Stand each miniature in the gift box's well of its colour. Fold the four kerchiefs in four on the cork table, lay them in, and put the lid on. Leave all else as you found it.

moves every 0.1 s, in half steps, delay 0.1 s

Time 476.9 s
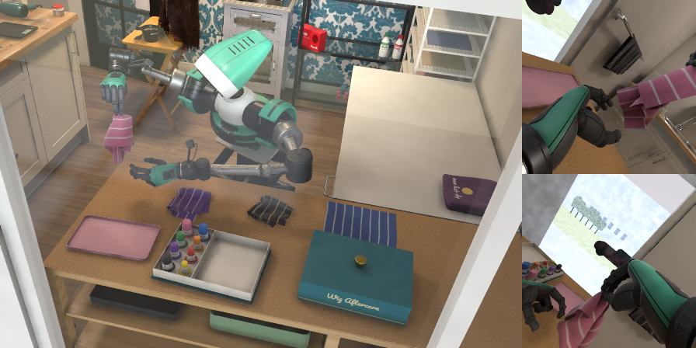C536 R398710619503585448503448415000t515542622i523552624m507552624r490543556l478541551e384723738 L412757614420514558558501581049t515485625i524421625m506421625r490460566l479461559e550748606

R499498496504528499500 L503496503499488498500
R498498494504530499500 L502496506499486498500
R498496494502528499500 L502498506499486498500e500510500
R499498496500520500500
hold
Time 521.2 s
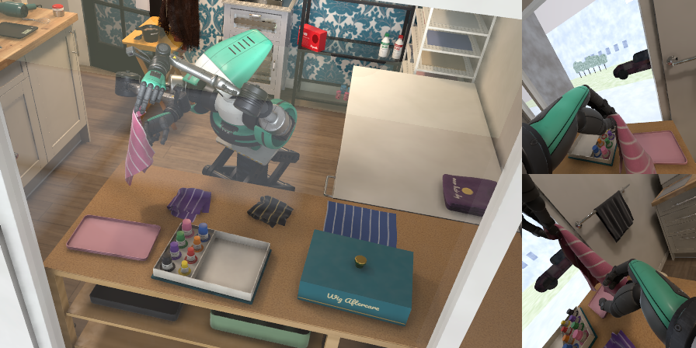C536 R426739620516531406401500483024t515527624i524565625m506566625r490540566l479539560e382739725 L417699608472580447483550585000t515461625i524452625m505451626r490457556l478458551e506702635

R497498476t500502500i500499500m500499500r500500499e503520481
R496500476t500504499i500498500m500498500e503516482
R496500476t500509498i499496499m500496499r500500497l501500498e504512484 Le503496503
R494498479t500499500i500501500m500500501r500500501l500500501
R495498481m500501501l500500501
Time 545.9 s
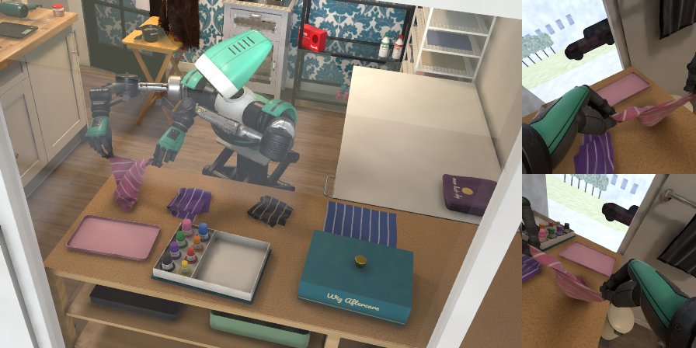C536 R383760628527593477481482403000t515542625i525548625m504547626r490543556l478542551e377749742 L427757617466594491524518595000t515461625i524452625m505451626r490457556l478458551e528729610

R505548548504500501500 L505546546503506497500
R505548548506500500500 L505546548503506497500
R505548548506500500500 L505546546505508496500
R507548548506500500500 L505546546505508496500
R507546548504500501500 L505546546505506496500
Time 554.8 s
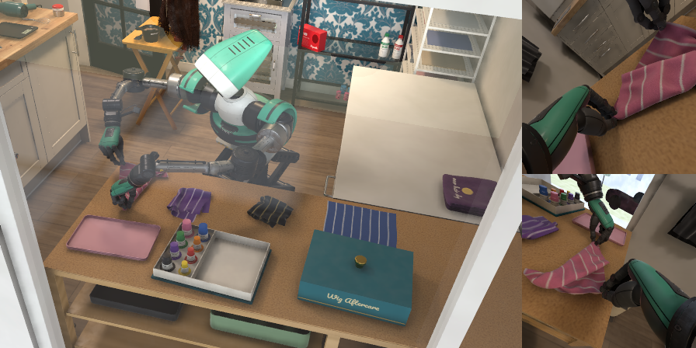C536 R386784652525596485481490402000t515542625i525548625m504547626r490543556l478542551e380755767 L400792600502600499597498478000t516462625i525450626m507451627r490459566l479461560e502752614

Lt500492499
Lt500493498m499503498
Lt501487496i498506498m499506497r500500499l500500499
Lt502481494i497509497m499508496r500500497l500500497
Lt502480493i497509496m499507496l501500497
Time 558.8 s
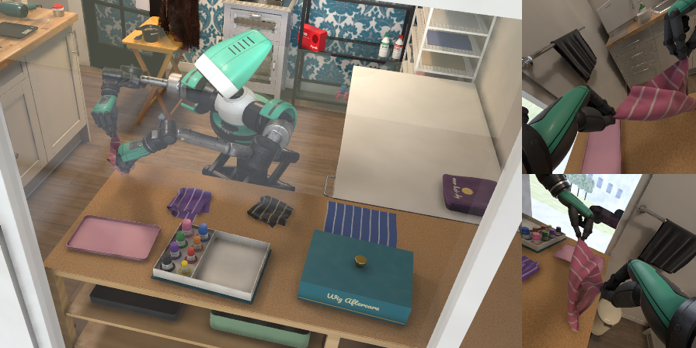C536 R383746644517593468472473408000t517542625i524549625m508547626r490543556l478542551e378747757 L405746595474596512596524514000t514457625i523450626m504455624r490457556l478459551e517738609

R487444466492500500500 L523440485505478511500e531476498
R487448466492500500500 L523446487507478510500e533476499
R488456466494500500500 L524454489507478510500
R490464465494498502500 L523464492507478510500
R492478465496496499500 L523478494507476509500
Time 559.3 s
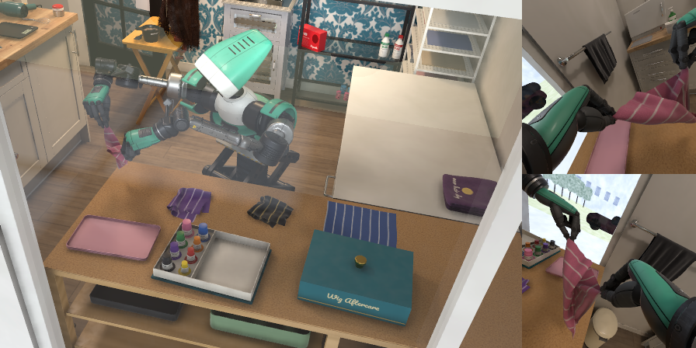C536 R380731635517591463472468409000t517542625i524549625m508547626r490543556l478542551e378741747 L410731591463592511589532534000t514457625i523450626m504455624r490457556l478459551e525732609

R492482463498494499500 L522482496505472505500
R494484462499492498500 L523484500504472501500
R494486462501490498500 L523484502504472499500
R493488460501488498500 L523488502504472499500
R495488458501488496500 L523490502504470499500
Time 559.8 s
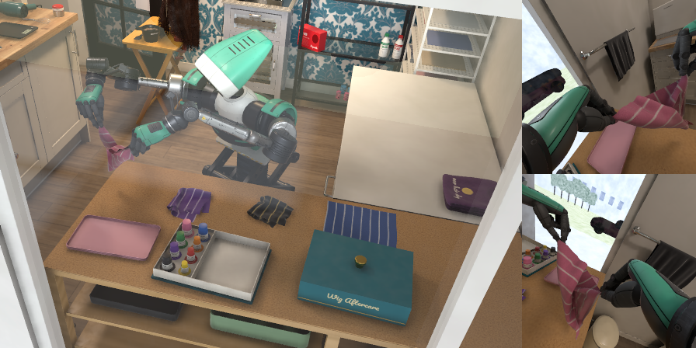C536 R378727626521591463478468408000t517542625i524549625m507547626r490543556l478542551e379739736 L415727590457590506577533554000t514456625i523450626m504455624r490457556l478459551e532730609

R492488457501488496500 L524492504504470499500
R492490457503490497500 L526492503504472499500
R494492456503490497500 L526490505504472499500e515478508
R496492457501490498500 L524494506504474499500
R496494464499492498500 L521494507504478499500
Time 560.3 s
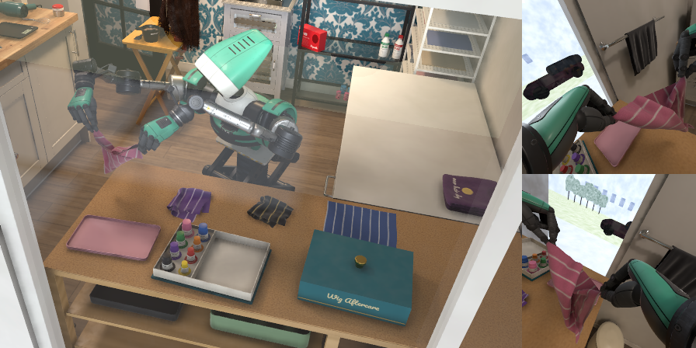C536 R376725615528591468486471405000t517542625i524549625m507547626r490543556l478542551e384735721 L421725590456590498561531573000t514456625i523450626m504455624r490457556l478459551e536725610

R496496472500494500500 L516496506504484499500
R497498476500496500500 L514496505502486499500
R498498478502496499500 L514498505502486499500
R498498478501496498500 L514498505502486499500
R498498478501496498500 L514500505501488498500
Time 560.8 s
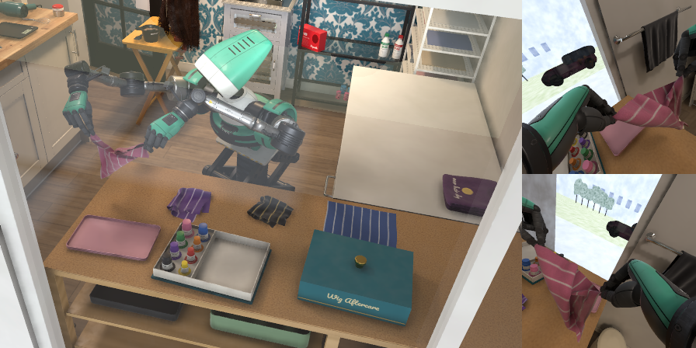C536 R376724607531590471491472404000t517542625i524549625m507547626r490543556l478542551e390732710 L426724591457590494549529582000t514456625i523450626m504455624r490457556l478459551e538723611

R500498485500496500500 L507500504501492498500t503478491
hold
L501498502
hold
hold
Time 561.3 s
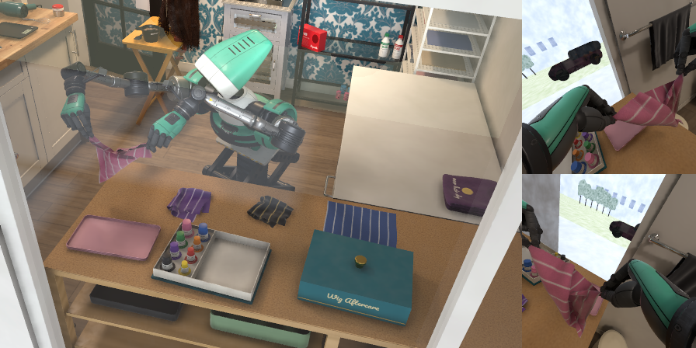C536 R376724604532590472494473404000t517542625i524549625m507546626r490543556l478542551e395729705 L427724592458590492544528586000t514456625i523450626m504455624r490457556l478459551e538722612

hold
hold
hold
hold
hold
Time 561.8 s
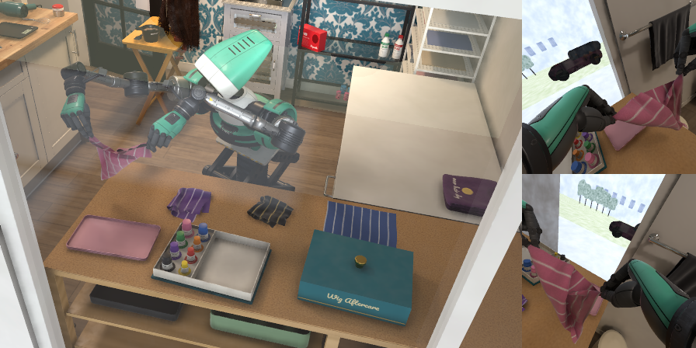C536 R376724604532590472494472404000t517542625i524549625m507546626r490543556l478542551e395729705 L427724592458590492544528586000t514456625i523450626m504455624r490457556l478459551e538722612

hold
hold
L500500500501500502500
hold
hold
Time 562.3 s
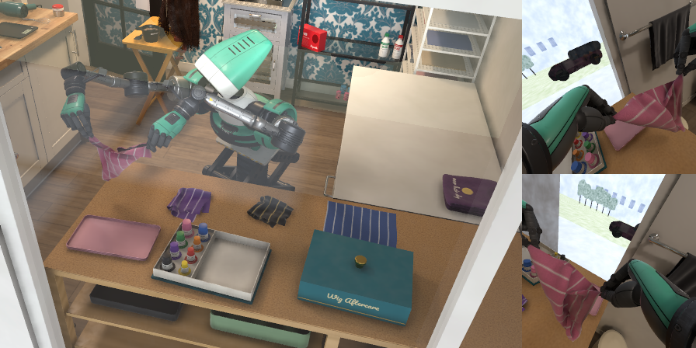C536 R376724604532590472494472404000t517542625i524549625m507546626r490543556l478542551e395729705 L427724592458590492544528586000t514456625i523450626m504455624r490457556l478459551e538722612

L501498502
hold
hold
hold
hold
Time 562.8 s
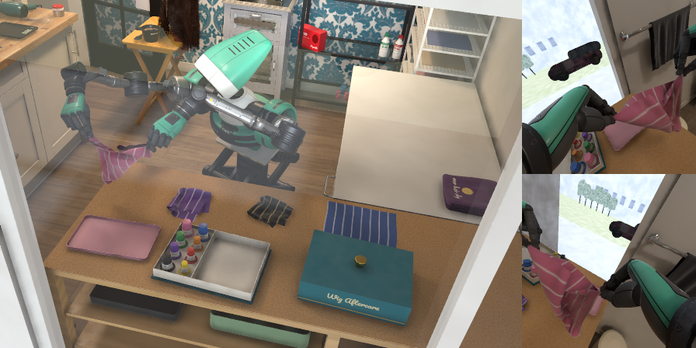C536 R376724604532590472494472404000t517542625i524549625m507546626r490543556l478542551e395729705 L427724592457590493544528586000t514456625i523450626m504455624r490457556l478459551e538722611

hold
hold
hold
hold
hold
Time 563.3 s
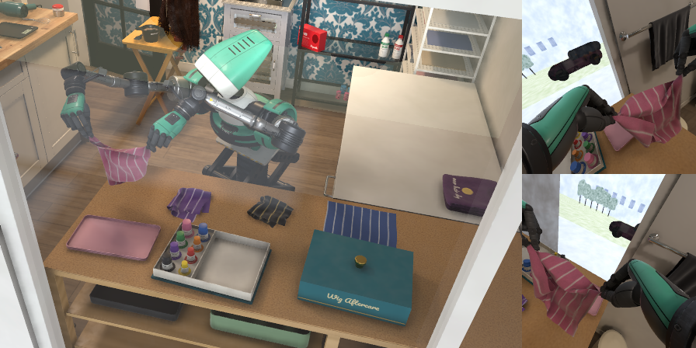C536 R376724604532590472494472404000t517542625i524549625m507546626r490543556l478542551e395729705 L427724592457590493544528586000t514456625i523450626m504455624r490457556l478459551e538722611

hold
hold
hold
hold
hold
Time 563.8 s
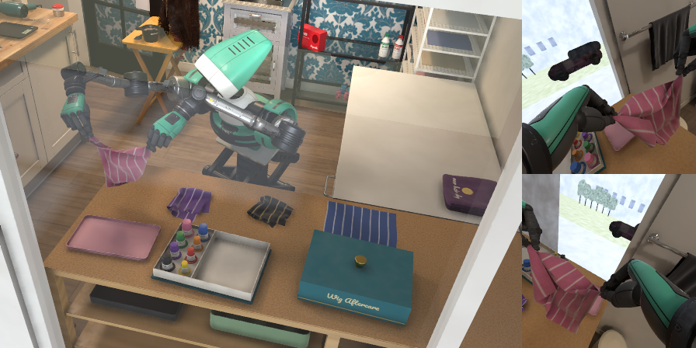C536 R376724604532590472494472404000t517542625i524549625m507546626r490543556l478542551e395729705 L427724592457590493544528586000t514456625i523450626m504455624r490457556l478459551e538722611

hold
hold
hold
hold
hold
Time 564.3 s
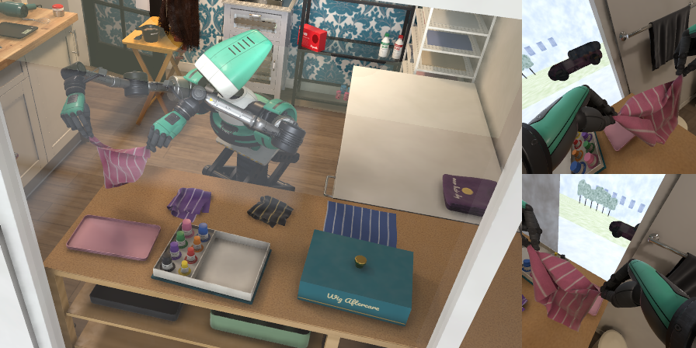C536 R376724604532590472494472404000t517542625i524549625m507546626r490543556l478542551e395729705 L427724592457590493544528586000t514456625i523450626m504455624r490457556l478459551e538722611

hold
hold
hold
hold
hold
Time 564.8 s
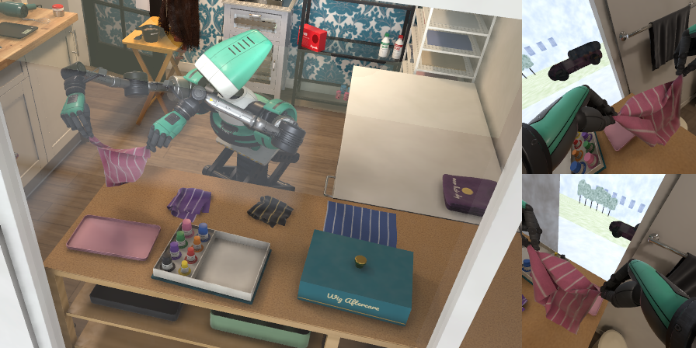C536 R376724604532590472494472404000t517542625i524549625m507546625r490543556l478542551e395729705 L427724592457590493544528586000t514456625i523450626m504455624r490457556l478459551e538722611

hold
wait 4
R501496504 L502496506
R506486528 L506486529
R510476557 L510474557
R512466582e449512578 L512464580e500470515
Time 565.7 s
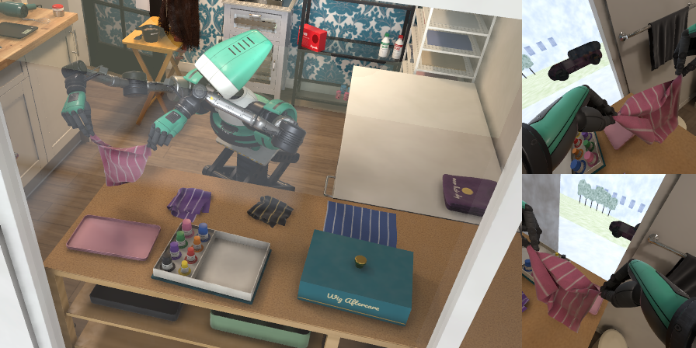C536 R376723607532590472494473404000t517542625i524549625m507546626r490543556l478542551e393730707 L428723595457590493543528586000t514456625i523450626m504455624r490457556l478459551e538722612

R514462589e458504580 L512460588499500498500e497466518
R516458589 L514458587e493464519
R514460581 L512460582e490468517
R509472554 L508472552
R504496513 L501498512
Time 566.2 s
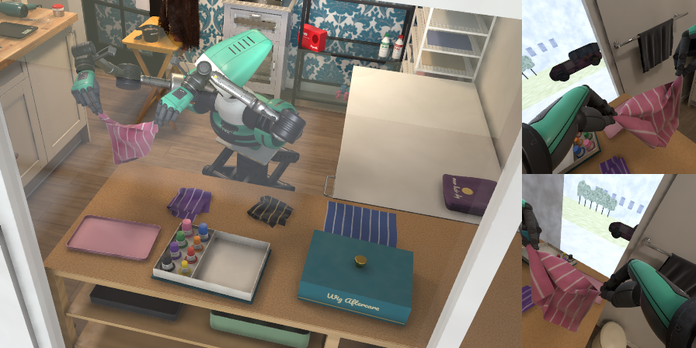C536 R379713628532590471493472404000t517542625i524549625m507546626r490543556l478542551e384731725 L431713616457590492543528586000t514456625i523450626m504455624r490457556l478459551e537714616

R492538442 L492540440
R481576381 L483578378
R478598346 L479600348e519562470
R485574388 L484572390
R495532454 L495528454
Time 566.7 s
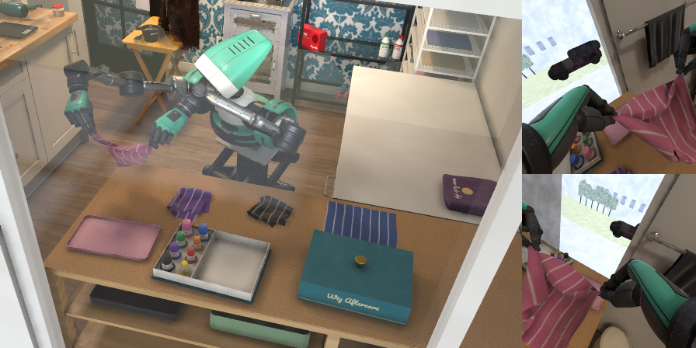C536 R376728607533590473494473404000t517541625i524549625m507546625r490543556l478542551e388733713 L428728594459591493544527586000t514456625i523450626m504455624r490457556l478459551e539721612

R501482520 L504482522
R506458559 L510458559
R510442580 L512442582
R514434589 L512432590
R517438591e474488570 L512438590e489458522
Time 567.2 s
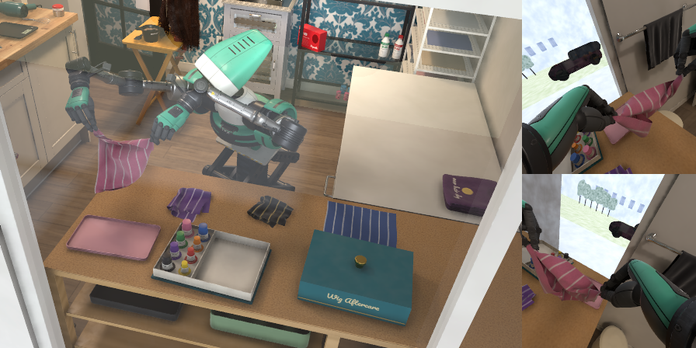C536 R377721615532590472493472404000t517541625i524549625m507546625r490543556l478542551e387733715 L429721603458590492544528586000t514456625i523450626m504455624r490457556l478459551e539720612

R514454579 L513452577e493462521
R502502506 L502502506
R487556416 L488558418
R479600350 L477602351m501508496
R483584372 L483586370e508550477
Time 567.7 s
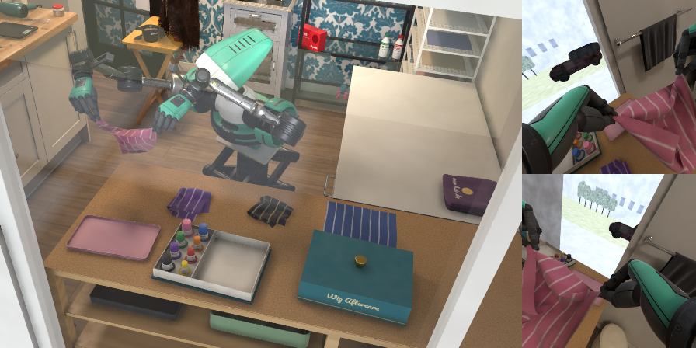C536 R377721617532590472494472404000t518541625i524549625m507545625r490543556l478542551e385732721 L429721605458590492544528586000t514456625i523450626m504455624r490457556l478459551e538717614

R493540436 L493540436
R498494492 L500494494
R501474510 L503474510
R501480504 L501482504
L501494496
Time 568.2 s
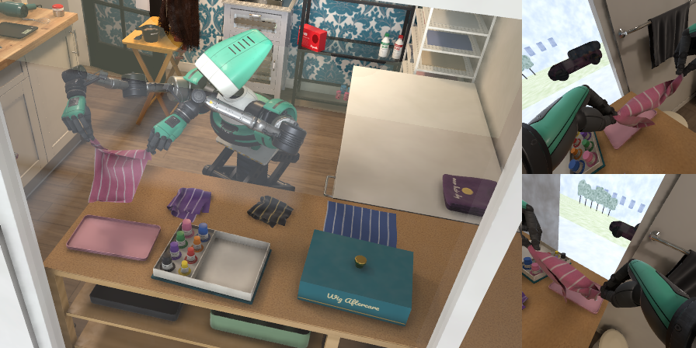C536 R376727605532590472494472404000t518541625i524549625m507545625r490543556l478542551e392732707 L428726593458590492544528585000t516456625i524450626m507455625r490457556l478459551e539723611

L499500496
hold
hold
hold
hold
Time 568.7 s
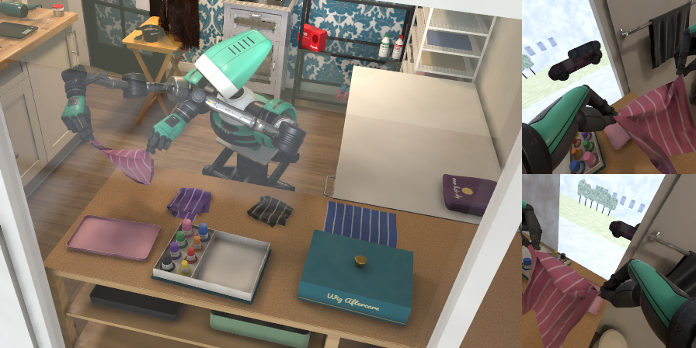C536 R376727605532590472494472404000t518541625i524549625m507545625r490543556l478542551e393731706 L427726592458590492544528586000t516456625i524450626m507455625r490457556l478459551e539723611

hold
hold
hold
hold
hold
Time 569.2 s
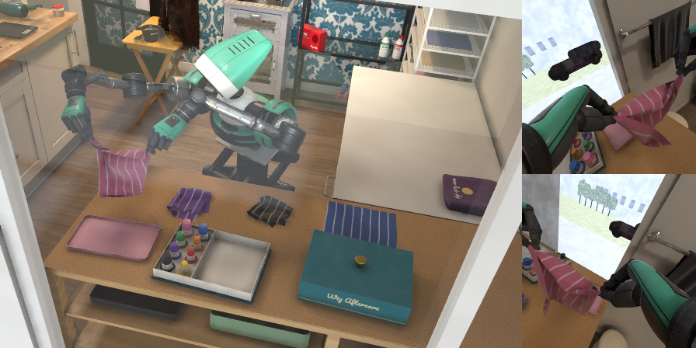C536 R376727605532590472494472404000t518541625i524549625m507545625r490543556l478542551e393731706 L427726592458590492544528586000t516456625i524450626m507455625r490457556l478459551e539723611

hold
hold
hold
hold
hold
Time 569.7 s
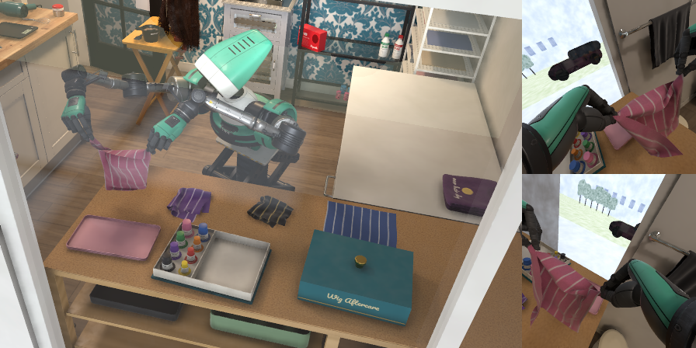C536 R376727605532590472494472404000t518541625i524549625m507545625r490543556l478542551e393731706 L427726592458590492544528586000t516456625i524450626m507455625r490457556l478459551e539723611

hold
hold
hold
hold
hold
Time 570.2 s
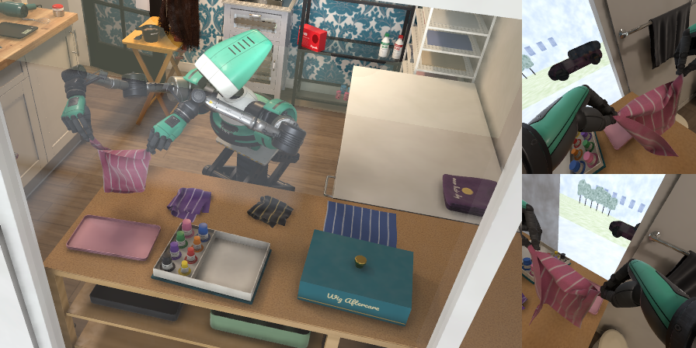C536 R376727605532590472494472404000t518541625i524549625m507545625r490543556l478542551e393731706 L427726592458590492544528586000t516456625i524450626m507455625r490457556l478459551e539723611

hold
hold
hold
hold
hold
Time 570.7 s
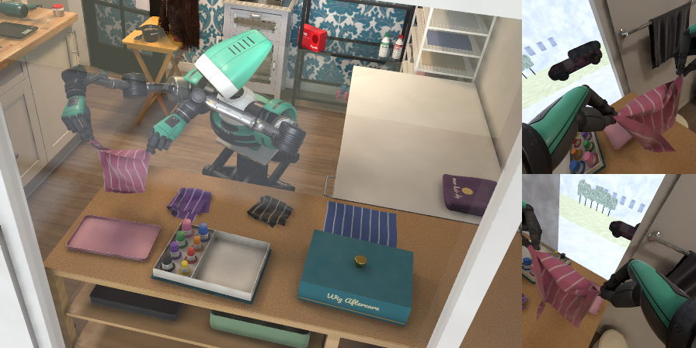C536 R376727605532590472494472404000t518541625i524549625m507545625r490543556l478542551e393731706 L427726592458590492544528586000t516456625i524450626m507455625r490457556l478459551e539723611

hold
hold
hold
hold
hold
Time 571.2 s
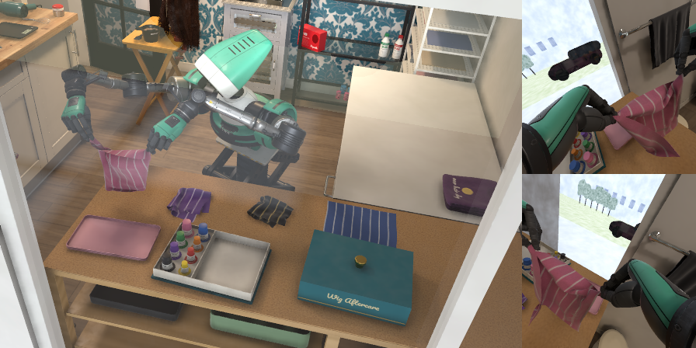C536 R376727605532590472494472404000t518541625i524549625m507545625r490543556l478542551e393731706 L427726592458590492544528586000t516456625i524450626m507455625r490457556l478459551e539723611

hold
hold
hold
hold
hold
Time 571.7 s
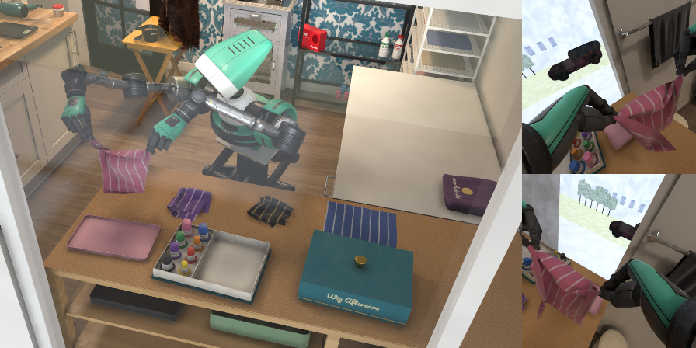C536 R376727605532590472494472404000t518541625i524549625m507545625r490543556l478542551e393731706 L427726592458590492544528586000t516456625i524450626m507455625r490457556l478459551e539723611

hold
hold
hold
hold
hold
